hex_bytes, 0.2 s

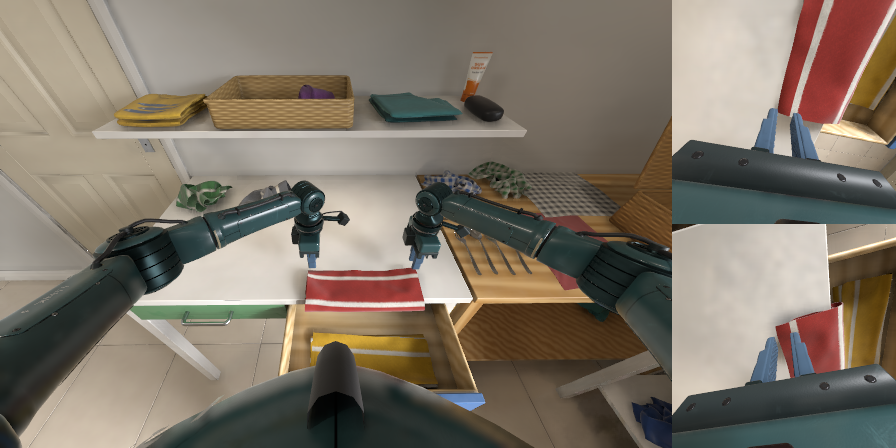R 218 525 412, 1 100 -4, 1 -4 -100, 19. L -65 522 414, -1 100 -3, 2 -3 -100, 19. Base. Head 0 43. Camera 1403, 0 68 73, 100 0 0

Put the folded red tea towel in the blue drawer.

8018867679DC7EF7FFCF47FB88576F9E580E7FCD3F800800800800800
